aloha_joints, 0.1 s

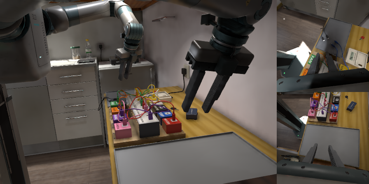R joints 100 62 -108 92 120 -80 -66, 561 -374 211, -18 39 -90, 98 4 -18, 46. L joints 106 32 -120 122 -79 92 25, 441 246 181, -21 43 -88, 86 50 4, 25. Torso joints 711. Base. Camera 334 -862 400, 16 95 -26, 98 -18 -6
[1.843, 0.550, -2.090, 2.122, -1.376, 1.598, 0.438, 0.19, 1.749, 1.090, -1.881, 1.605, 2.099, -1.399, -1.152, 0.36, 0.711, 0.000, 0.000, 0.000]

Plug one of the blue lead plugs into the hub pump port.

[1.832, 0.708, -2.139, 1.991, -1.356, 1.600, 0.398, 0.22, 1.749, 1.089, -1.881, 1.604, 2.099, -1.400, -1.153, 0.36, 0.710, 0.000, 0.000, 0.000]
